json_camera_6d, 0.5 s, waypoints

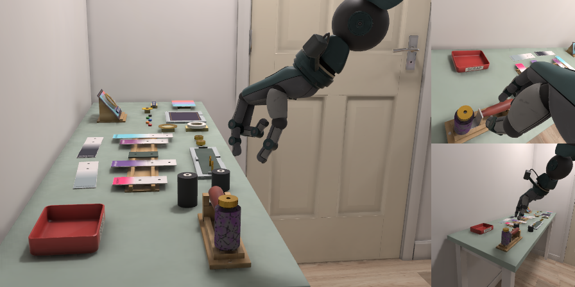R 52 10 717, -26 97 -3, -74 -18 65, 19, tips 15 23 124, 15 70 125, 6 43 74. Base. Camera 1147, 1 -97 -26
{"arm": {"position": [0.052, 0.010, 0.717], "rotation": [-0.619, -0.187, -0.763, -0.741, -0.183, 0.646], "gripper": 0.019, "thumb": [0.015, 0.023, 0.124], "index": [0.015, 0.070, 0.125], "middle": [0.006, 0.043, 0.074]}, "base": [0.000, 0.000, 0.000]}

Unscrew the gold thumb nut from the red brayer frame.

{"arm": {"position": [0.019, 0.071, 0.692], "rotation": [-0.317, 0.117, -0.941, -0.947, -0.094, 0.308], "gripper": 0.023, "thumb": [0.015, 0.020, 0.125], "index": [0.015, 0.073, 0.126], "middle": [0.006, 0.043, 0.074]}, "base": [0.000, 0.000, 0.000]}
